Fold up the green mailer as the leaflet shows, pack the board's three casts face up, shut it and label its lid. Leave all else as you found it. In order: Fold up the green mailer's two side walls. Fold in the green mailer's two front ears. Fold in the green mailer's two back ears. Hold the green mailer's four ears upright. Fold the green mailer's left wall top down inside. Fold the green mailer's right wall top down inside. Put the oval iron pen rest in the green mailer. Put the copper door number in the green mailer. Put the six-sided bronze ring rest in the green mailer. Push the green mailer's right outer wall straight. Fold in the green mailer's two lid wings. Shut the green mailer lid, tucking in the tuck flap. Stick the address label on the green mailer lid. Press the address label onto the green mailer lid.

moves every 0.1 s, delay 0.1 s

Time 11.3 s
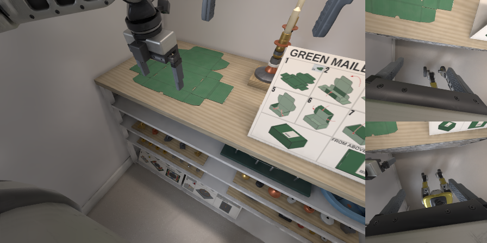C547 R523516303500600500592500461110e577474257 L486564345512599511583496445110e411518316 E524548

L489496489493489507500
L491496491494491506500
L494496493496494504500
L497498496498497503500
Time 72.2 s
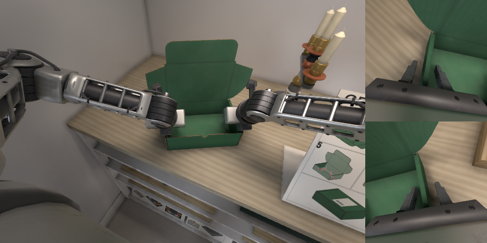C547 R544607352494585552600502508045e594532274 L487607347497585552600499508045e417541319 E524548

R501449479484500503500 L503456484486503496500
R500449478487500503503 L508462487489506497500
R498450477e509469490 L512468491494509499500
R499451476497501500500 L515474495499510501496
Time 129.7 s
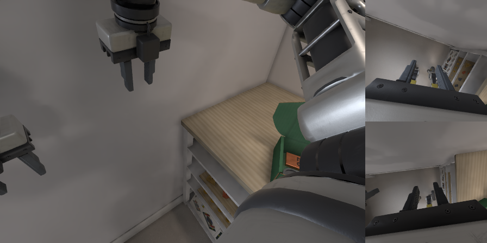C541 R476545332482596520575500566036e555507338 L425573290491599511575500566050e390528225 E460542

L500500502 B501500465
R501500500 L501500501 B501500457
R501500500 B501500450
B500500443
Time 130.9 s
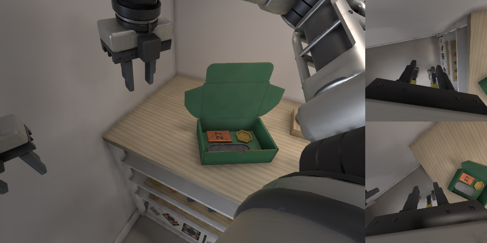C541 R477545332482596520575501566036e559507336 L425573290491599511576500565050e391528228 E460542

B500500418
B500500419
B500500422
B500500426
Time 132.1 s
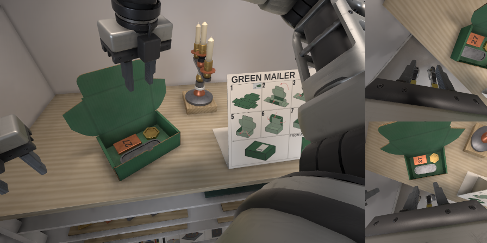C541 R477545332482596520575501566036e556507337 L425573290491599510576500565050e390528226 E460542

L499500499500499500500 B500500489
R499500499
hold
hold
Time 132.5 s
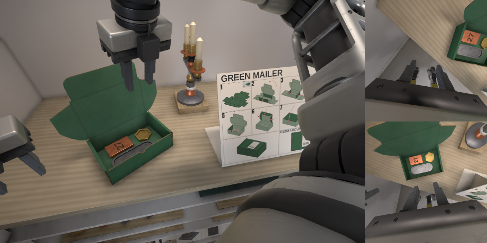C541 R477545332482596520575501566036e555507337 L425573290491599510575500566050e390528224 E460542

hold
E501500
E515502
E541506
E572510
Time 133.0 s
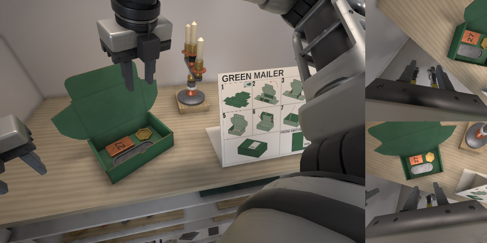C542 R479545332483596520577500564036e558507336 L427573292491599511577500564050e390528228 E462542

E592513
E593513
E571510
hold
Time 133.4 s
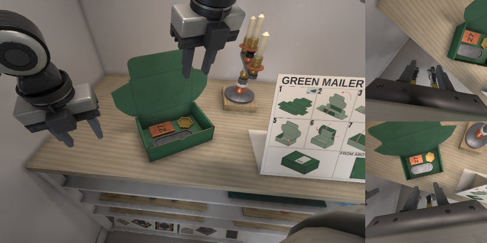C544 R513544335490596525593500537036e589506314 L450572313495599513593500536050e395527263 E480545

hold
hold
hold
hold
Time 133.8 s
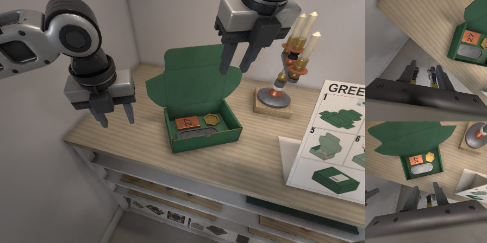C545 R527544333493596526597500523036e600505301 L462572320497599513597500523050e401527278 E488546

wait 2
R510519508501500500500 L497497510500500493510
R520539516502500500500 L495494519500501486520
R525547520503500501500 L493493524500501483500
R525546520503500501500 L493492524501501484510
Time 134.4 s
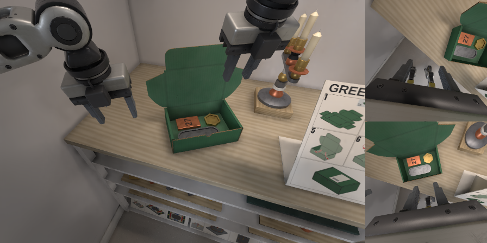C545 R532552336493596527597500523036e603510300 L461570324507599514597490522070e399528276 E488546

R525546519503500500500 L493492523501501484500
R524546519503500500500e514518489 L493492523501501483510
R522546520503500500500e511516491 L493492523501501483500
R518546521502500501497e504515497 L492491523501501484510
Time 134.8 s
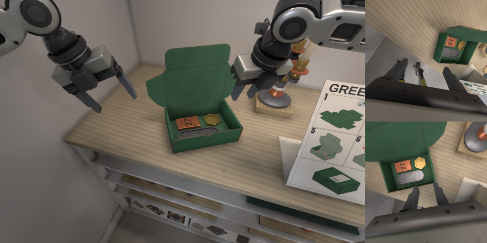C545 R543574346493595531597500523036e611522295 L458567335534593515591464520090e395534272 E488546

R510547523 L492491523501501484500
R502546524501500500500 L493491523501501483510
R497543519 L493491523501501483500
R496538514501500500497 L493491521501500485500
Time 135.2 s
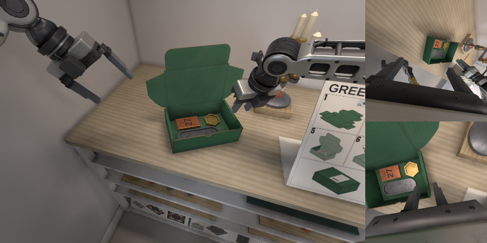C545 R547595355492594533597500523033e608528298 L454563345556581515579442518110e396538273 E488546

R497533507 L496494513500500491500
R498527502 L499498505500500496500
R499515500e498503502
R500505500e498498502
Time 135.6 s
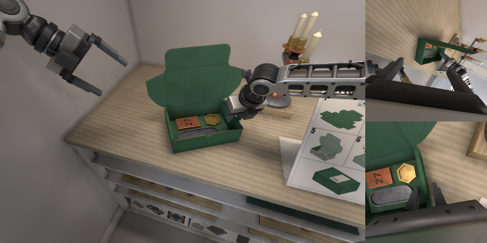C545 R546607358492594533597500523030e606532301 L453561349565574515572433517110e397539274 E488546

hold
R500500500500500500494
hold
R500500500500500500494
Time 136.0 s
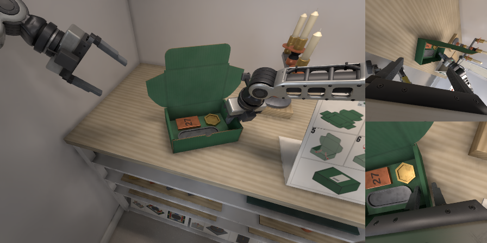C545 R545608358492594533597500523024e605531301 L453560349565574516572433517110e397539274 E488546

hold
R500500500500500500494
hold
R500500500500500500496
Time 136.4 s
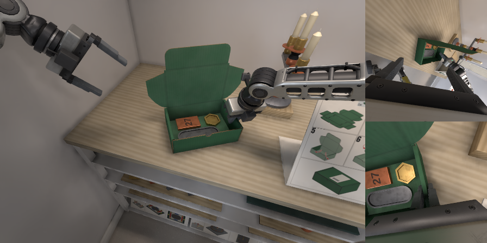C545 R545608358492594533597500523012e605531301 L453560349565574516572433517110e397539274 E488546

hold
R500500500500500500497
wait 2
R496500499
R490500497
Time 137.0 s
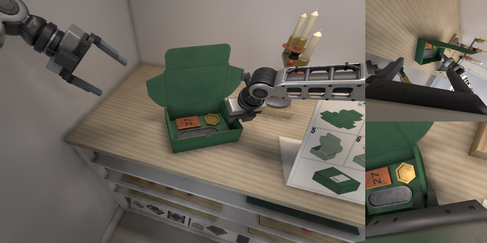C545 R545608358492594533597500523009e605531301 L453560349565574516572433517110e397539274 E488546

R480500496
R473500494
R469500493 L502498503
R468500493 L505495507
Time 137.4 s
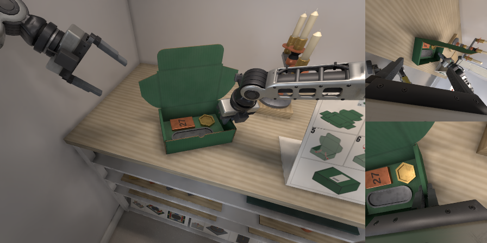C545 R537608356492594533597500523009e600532306 L453560349565574516572433517110e398539274 E488546

R469500493 L509493512
R473500494 L511492516
R480500496e485499509 L512490517
R489500498 L512490517500500501500
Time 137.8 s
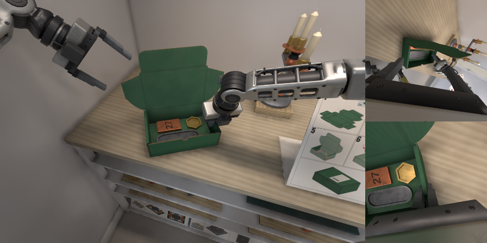C545 R526608353492594533597500523009e593533310 L456558354566574516572433517110e402537279 E488546

R495500499 L512490517
L511491515
L506494509
L502498504
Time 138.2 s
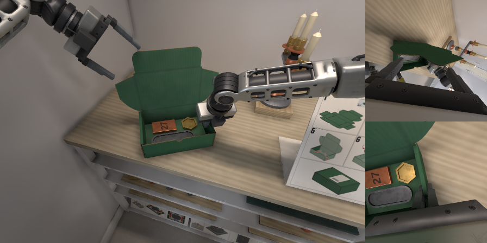C545 R522608353492594533597500523009e591533311 L461554361565575515572433517110e411532285 E488546

hold
hold
L500506501500501500500
L500512501
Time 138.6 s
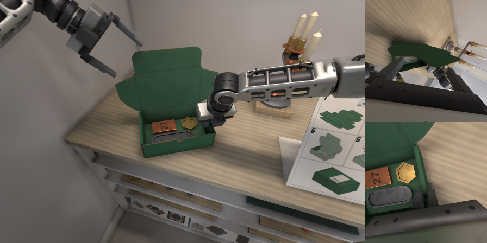C545 R522608353492594533597500523009e591533311 L461553362565575515573433517110e412531286 E488546

L502512494500501500500
L503508486
L503506480e480508488
L503510478e479508486
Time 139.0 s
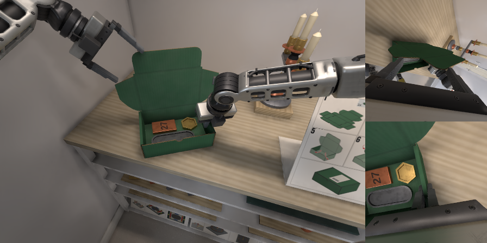C545 R522608353492594533597500523009e591533311 L463557359565574515572433516110e407535283 E488546

L503517477
R500500500 L503524477
L502533479
L501542483
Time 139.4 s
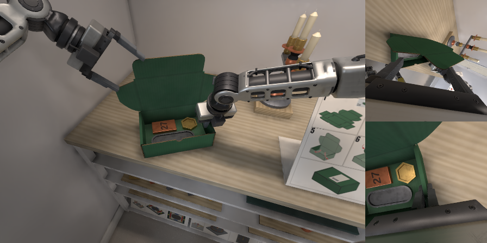C545 R522608353492594533597500523009e591533312 L465559350568571517570430513110e399541276 E488546

R500500501 L499550490
L498540498
L497534505
R500500500500500500533 L496531513
